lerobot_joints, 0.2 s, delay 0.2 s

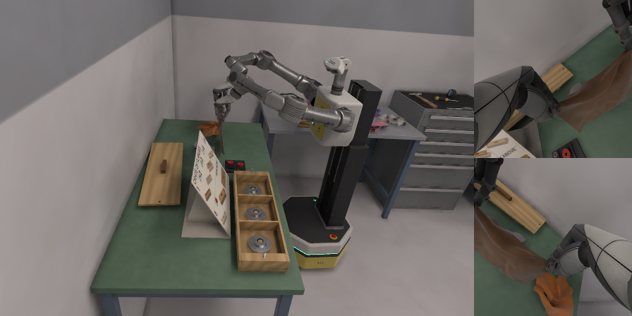R joints 105 55 -85 84 -96 66 -130, 704 -108 233, 0 -1 -100, 99 10 0, 0, tips 17 42 135, 18 56 136, 7 49 68, -11 47 60. L joints 100 52 -75 84 -101 72 -130, 704 87 233, 0 0 -100, -99 10 0, 0, tips 18 -44 133, 18 -57 134, 7 -48 68, -11 -47 60. Torso joints 608. Base. Camera 814 1566 866, -12 -85 -51, -99 10 7
{"right_j1.pos": 104.9, "right_j2.pos": 54.9, "right_j3.pos": -84.7, "right_j4.pos": 84.3, "right_j5.pos": -96.0, "right_j6.pos": 66.5, "right_j7.pos": -130.3, "right_grip.pos": 0, "right_thumb_x.pos": 17.0, "right_thumb_y.pos": 41.7, "right_thumb_z.pos": 135.3, "right_index_x.pos": 18.3, "right_index_y.pos": 56.0, "right_index_z.pos": 135.8, "right_middle_x.pos": 6.9, "right_middle_y.pos": 48.6, "right_middle_z.pos": 67.7, "right_ring_x.pos": -10.7, "right_ring_y.pos": 46.9, "right_ring_z.pos": 60.1, "left_j1.pos": 99.6, "left_j2.pos": 51.8, "left_j3.pos": -74.9, "left_j4.pos": 83.5, "left_j5.pos": -101.4, "left_j6.pos": 72.5, "left_j7.pos": -129.7, "left_grip.pos": 0, "left_thumb_x.pos": 17.7, "left_thumb_y.pos": -44.4, "left_thumb_z.pos": 132.7, "left_index_x.pos": 18.0, "left_index_y.pos": -57.5, "left_index_z.pos": 133.7, "left_middle_x.pos": 6.8, "left_middle_y.pos": -48.3, "left_middle_z.pos": 67.7, "left_ring_x.pos": -10.8, "left_ring_y.pos": -46.9, "left_ring_z.pos": 60.4, "t1.pos": 608.1, "forward.pos": 0.0, "left.pos": 0.0, "turn_left.pos": 0.0}

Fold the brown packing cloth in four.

{"right_j1.pos": 104.9, "right_j2.pos": 54.9, "right_j3.pos": -84.8, "right_j4.pos": 84.3, "right_j5.pos": -96.0, "right_j6.pos": 66.5, "right_j7.pos": -130.3, "right_grip.pos": 0, "right_thumb_x.pos": 21.0, "right_thumb_y.pos": 73.7, "right_thumb_z.pos": 121.3, "right_index_x.pos": 23.6, "right_index_y.pos": 25.3, "right_index_z.pos": 120.1, "right_middle_x.pos": 7.0, "right_middle_y.pos": 47.8, "right_middle_z.pos": 68.4, "right_ring_x.pos": -10.7, "right_ring_y.pos": 47.0, "right_ring_z.pos": 60.2, "left_j1.pos": 99.6, "left_j2.pos": 51.8, "left_j3.pos": -74.9, "left_j4.pos": 83.5, "left_j5.pos": -101.4, "left_j6.pos": 72.5, "left_j7.pos": -129.7, "left_grip.pos": 0, "left_thumb_x.pos": 19.7, "left_thumb_y.pos": -67.4, "left_thumb_z.pos": 121.6, "left_index_x.pos": 22.0, "left_index_y.pos": -36.2, "left_index_z.pos": 123.5, "left_middle_x.pos": 6.8, "left_middle_y.pos": -48.3, "left_middle_z.pos": 67.7, "left_ring_x.pos": -10.8, "left_ring_y.pos": -47.0, "left_ring_z.pos": 60.4, "t1.pos": 608.1, "forward.pos": 0.0, "left.pos": 0.0, "turn_left.pos": 0.0}
